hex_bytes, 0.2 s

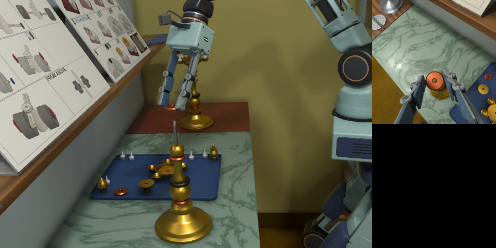R -50 272 887, -33 86 -39, -77 0 64, 41. Base. Camera 630, -3 36 93, 100 7 0

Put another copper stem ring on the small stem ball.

8008008007EF7FC81AC59800800800
